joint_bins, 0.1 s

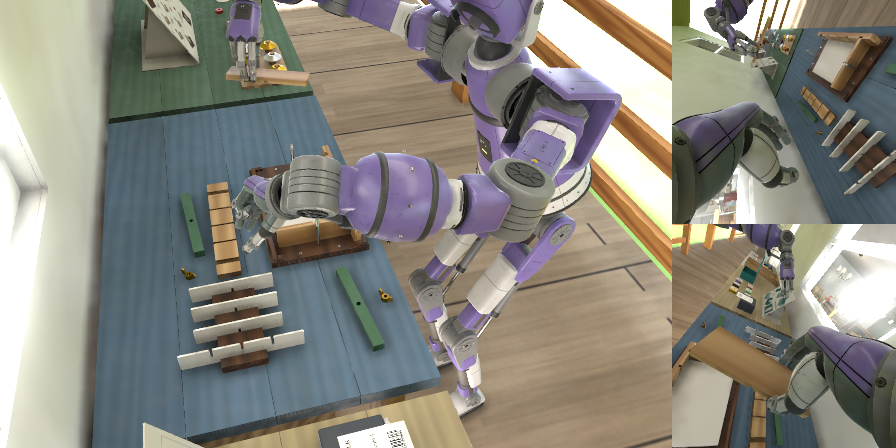R joints 115 64 -65 90 117 -79 -32, 505 -248 332, 7 14 -99, 45 88 16, 47, tips 15 15 124, 24 77 125, 7 77 125, -10 38 62. L joints 126 45 -89 62 130 -69 -96, 644 214 306, 54 -11 -84, 17 99 -2, 36, tips 15 -22 124, 24 -72 125, 6 -72 126, -9 -41 66. Torso joints 457. Base. Camera 749 875 946, -26 -68 -69, -93 37 0

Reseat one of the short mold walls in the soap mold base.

122 126 131 126 133 139 124 87 128 128 128 128 128 128 128 128 128 128 128 128 133 123 133 122 129 121 133 96 128 128 128 128 128 128 128 128 128 128 128 128 128 128 128 128
